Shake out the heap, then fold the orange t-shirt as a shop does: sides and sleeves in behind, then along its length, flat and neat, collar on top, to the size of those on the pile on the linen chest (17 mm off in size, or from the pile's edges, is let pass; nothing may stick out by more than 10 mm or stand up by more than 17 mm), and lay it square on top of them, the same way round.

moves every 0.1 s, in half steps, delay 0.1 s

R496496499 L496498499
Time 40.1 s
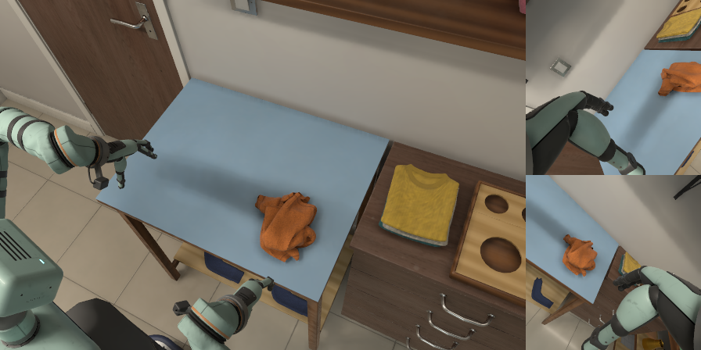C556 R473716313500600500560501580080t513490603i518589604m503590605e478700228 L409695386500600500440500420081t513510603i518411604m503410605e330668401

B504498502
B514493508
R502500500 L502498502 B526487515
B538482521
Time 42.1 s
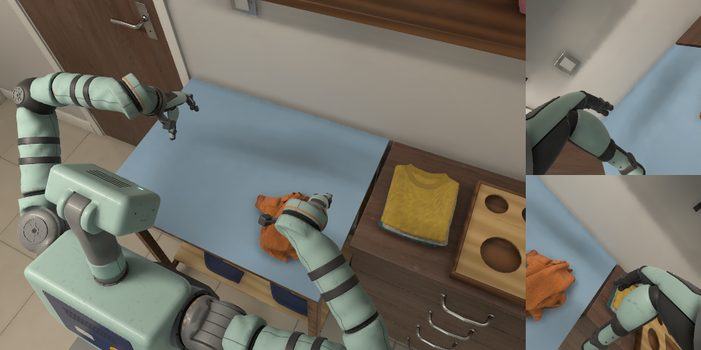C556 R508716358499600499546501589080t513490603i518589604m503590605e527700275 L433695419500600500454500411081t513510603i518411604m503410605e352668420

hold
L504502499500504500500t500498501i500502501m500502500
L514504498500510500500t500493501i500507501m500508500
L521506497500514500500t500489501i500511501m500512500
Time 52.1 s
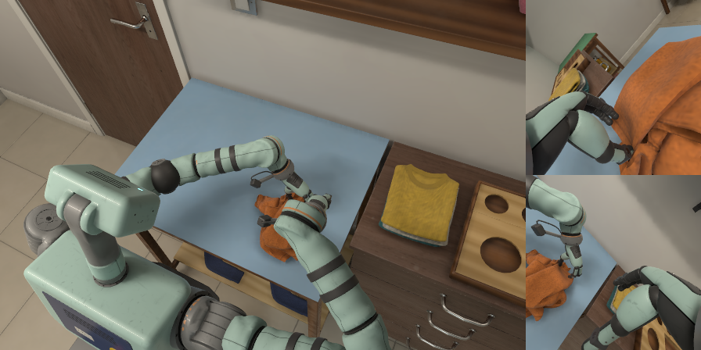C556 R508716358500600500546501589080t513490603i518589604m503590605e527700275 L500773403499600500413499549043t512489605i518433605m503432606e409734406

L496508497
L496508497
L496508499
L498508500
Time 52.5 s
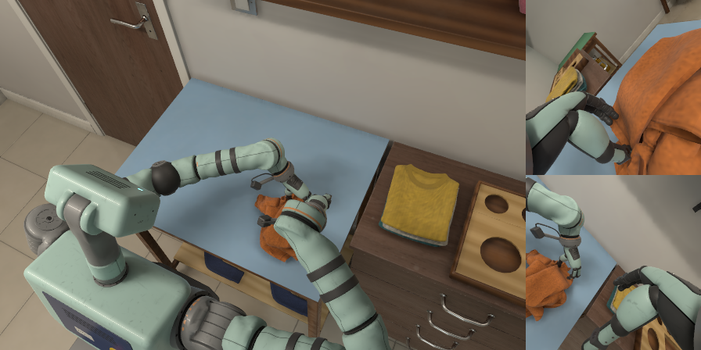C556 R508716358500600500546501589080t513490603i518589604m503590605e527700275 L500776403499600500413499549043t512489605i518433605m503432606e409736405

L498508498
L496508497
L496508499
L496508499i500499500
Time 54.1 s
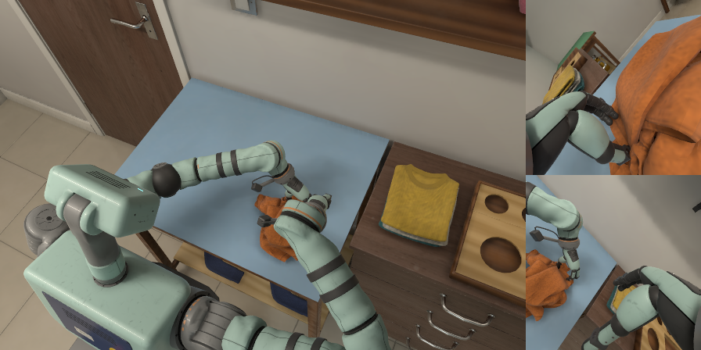C556 R508716358500600500546501589080t513490603i518589604m503590605e527700275 L500778403499600500413499549044t513489604i518433605m503432606e410737405

L496500499m500505500
Lt500495500i500505500m500505500
Li500505500
L496500499t500496500m500505500
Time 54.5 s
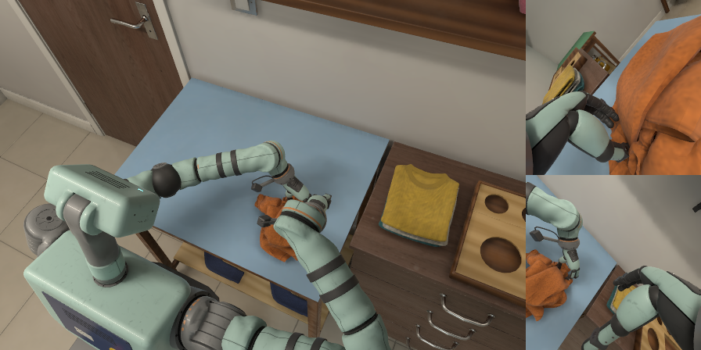C556 R508716358500600500546501589080t513490603i518589604m503590605e527700275 L500778403499600500413499549034t512485604i518438605m503439605e410737405

Lt500496500i500505500m500505500
Lt500495500i500505500m500505500
Li500505500m500505500
Lt501495500i500505500m500505500
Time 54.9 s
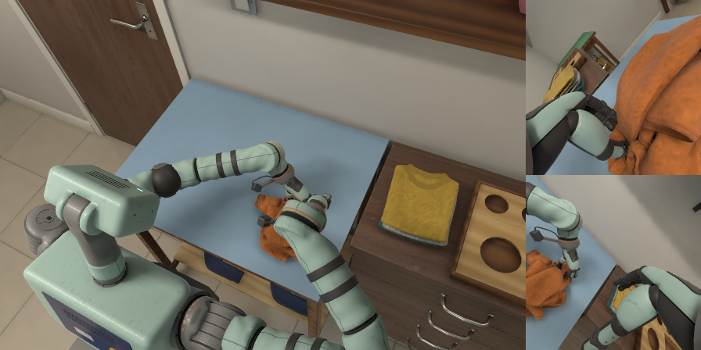C556 R508716358500600500546501589080t513490603i518589604m503590605e527700275 L500778403500600500413500549025t512482605i518443605m503445605e410737405

Lt501495500i500505500m500505500
L496502499t501494500i500506500m500505500
Lt500494500i500506500m500505500
L496500499t500494500i500507500m500505500
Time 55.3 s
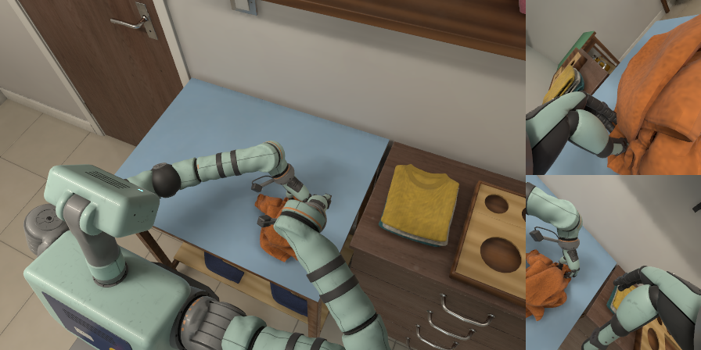C556 R508716358500600500546501589080t513490603i518589604m503590605e527700275 L500778403500600500413500549015t512478605i518448606m503451605e410737405

Lt500493500i500507500m500505500
Lt501492499i500508499m500505500
Lt501492499i500509498m500506499
Lt500491499i500509498m500506499
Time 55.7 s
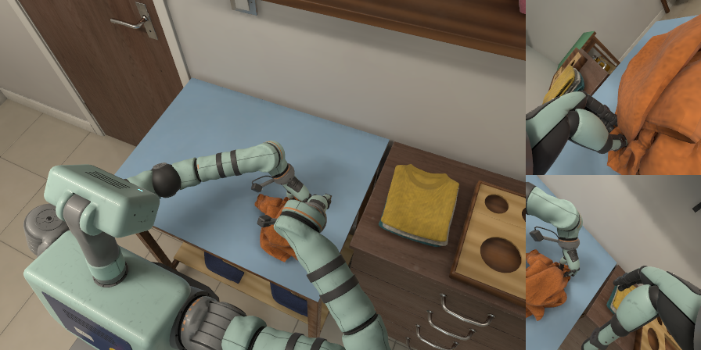C556 R508716358499600500546501589080t513490603i518589604m503590605e527700275 L500778403500600500413500549006t512474605i518453606m503456606e410737405

Lt500497499m500506499
Lt501485496i499508497m501505498
Lt503471488i497517492m501510494
Lt505460478i496524486m502514491
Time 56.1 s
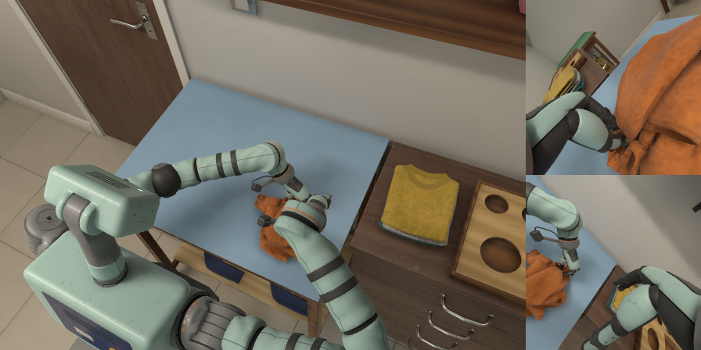C556 R508716358500600500546501589080t513490603i518589604m503590605e527700275 L500778403500600500413499549002t512473606i518458605m503458606e410737405

Lt506460477i496524486
hold
hold
Li496525485
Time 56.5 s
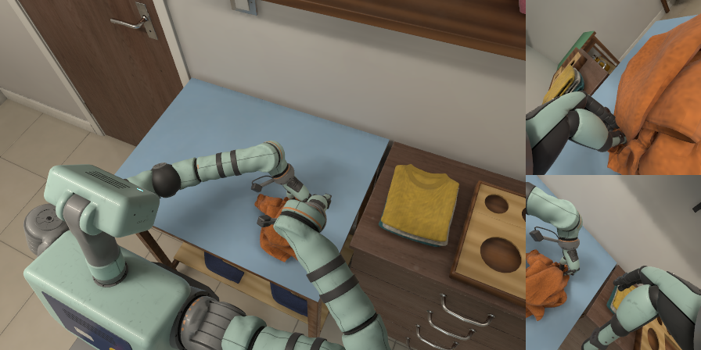C556 R508716358500600500546501589080t513490603i518589604m503590605e527700275 L500778403499600500413499549000t513471605i518458606m503460605e410737405

Lm502513492
hold
hold
L498502500
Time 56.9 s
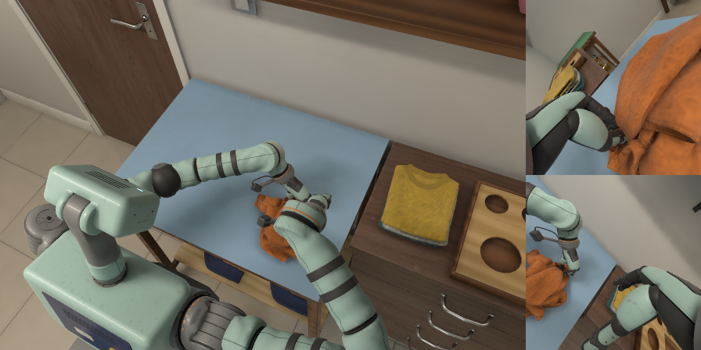C556 R508716358500600500546501589080t513490603i518589604m503590605e527700275 L500778403499600500413499549000t513471605i518458606m503460605e410737405

hold
L496500499
hold
hold
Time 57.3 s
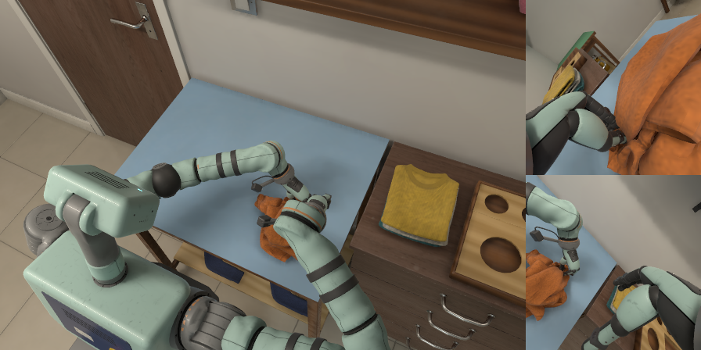C556 R508716358500600500546501589080t513490603i518589604m503590605e527700275 L500778403499600500413499549000t513471605i518458606m504460605e410737404

hold
hold
hold
hold
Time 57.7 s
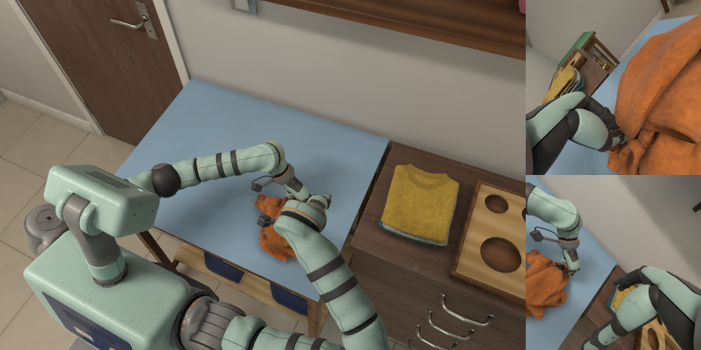C556 R508716358500600500546501589080t513490603i518589604m503590605e527700275 L500778403499600500413499549000t513471605i518458606m504460605e410737404

hold
hold
L496486499
L494470499
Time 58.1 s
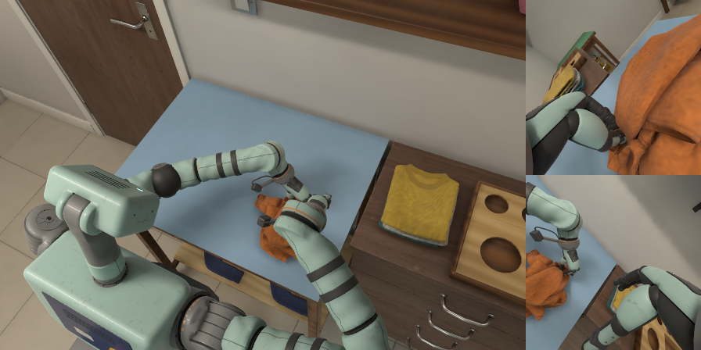C556 R508716358500600500546501589080t513490603i518589604m503590605e527700275 L500778403499600500413499549000t513470605i518458606m504460605e410737404

L492454501500498498500
L488442500500496498500
L486438500500496500500
L486438500498496500500
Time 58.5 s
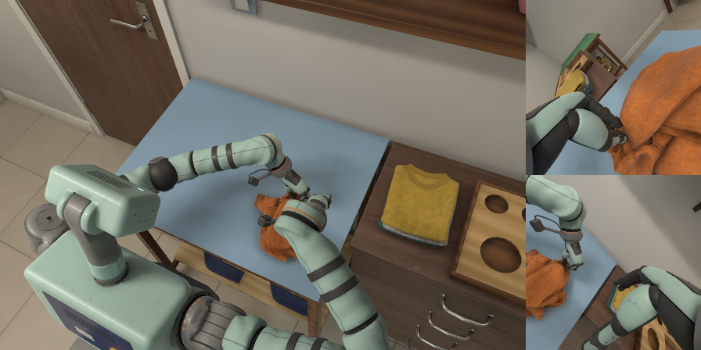C556 R508716358500600500546501589080t513490603i518589604m503590605e527700275 L499766404500600500412500547000t513470605i518458606m504460605e407733409

L486438502498494498500
L484440502499494496500
L481440504497492496500
L479440505497492496500
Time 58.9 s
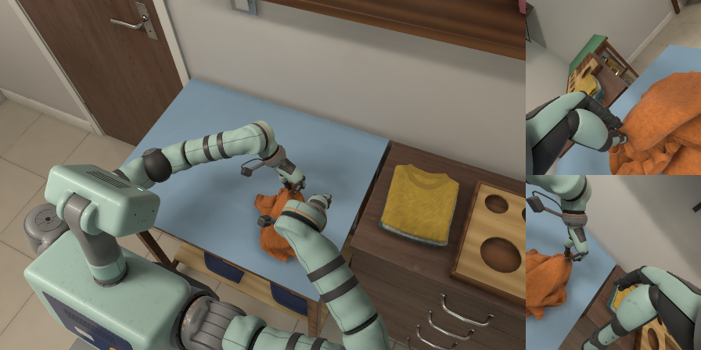C556 R508716358499600500546501589080t513490603i518589604m503590605e527700275 L496753404503600499410503542000t513470605i518458606m504460605e404729413

L477442505499494496500
L477444505499494496500
L479454505499494496500
L483466504498496498500
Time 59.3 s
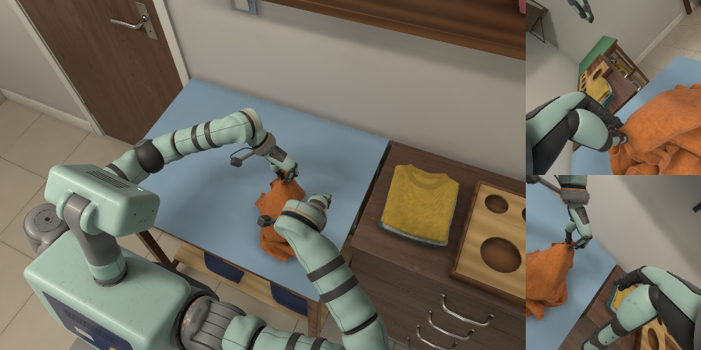C556 R508716358499600500546501589080t513490603i518589604m503590605e527700275 L492743406506600498408506538000t513470605i518458606m504460605e401725417

L490480501498498498500
hold
hold
hold
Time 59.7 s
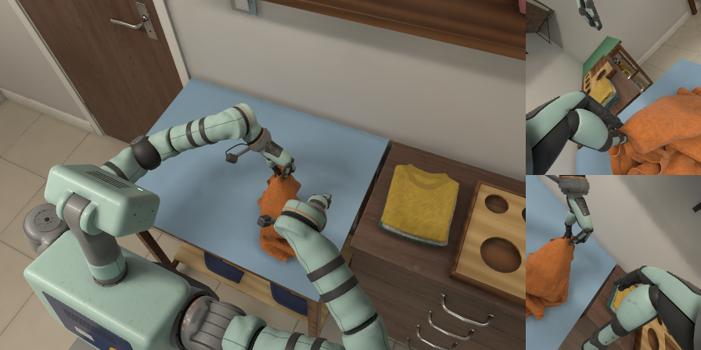C556 R508716358499600500546501589080t513490603i518589604m503590605e527700275 L491740406507600498407507537000t513470605i518458606m504460605e399724419

hold
hold
hold
hold
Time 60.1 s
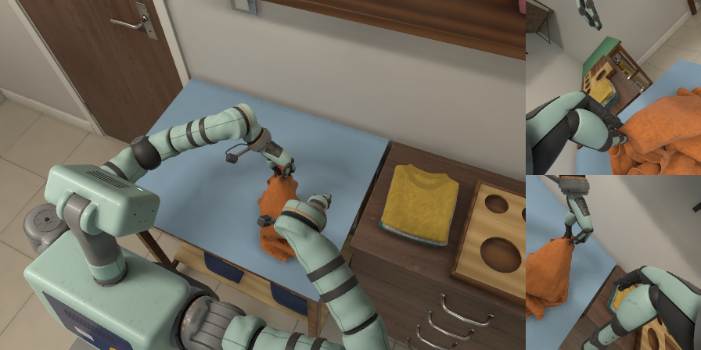C556 R508716358500600500546501589080t513490603i518589604m503590605e527700275 L491740406507600498407507537000t513470605i518458606m504460605e399724419

hold
hold
hold
hold
